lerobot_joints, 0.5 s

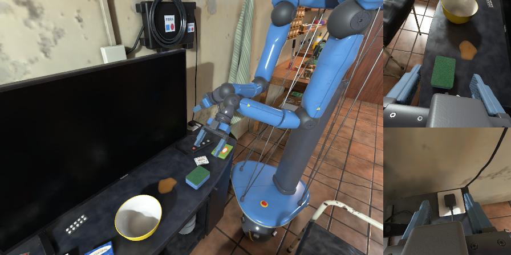R joints -39 9 97 -49 -96 74, 514 -77 890, 53 -53 -66, -71 -71 0, 60. L joints -11 -4 112 -39 -78 54, 515 274 884, 52 53 -67, 71 -70 0, 88. Torso joints 674. Camera 612 846 1370, -5 -83 -55, -100 6 0
{"right_j1.pos": -39.2, "right_j2.pos": 8.6, "right_j3.pos": 97.4, "right_j4.pos": -48.9, "right_j5.pos": -96.1, "right_j6.pos": 74.0, "right_grip.pos": 64, "left_j1.pos": -10.6, "left_j2.pos": -4.3, "left_j3.pos": 111.6, "left_j4.pos": -38.9, "left_j5.pos": -78.5, "left_j6.pos": 53.6, "left_grip.pos": 94, "t1.pos": 674.3}

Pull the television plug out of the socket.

{"right_j1.pos": -39.2, "right_j2.pos": 8.8, "right_j3.pos": 98.2, "right_j4.pos": -48.9, "right_j5.pos": -96.8, "right_j6.pos": 73.3, "right_grip.pos": 64, "left_j1.pos": -10.5, "left_j2.pos": -4.1, "left_j3.pos": 112.4, "left_j4.pos": -38.8, "left_j5.pos": -79.2, "left_j6.pos": 53.0, "left_grip.pos": 94, "t1.pos": 622.6}
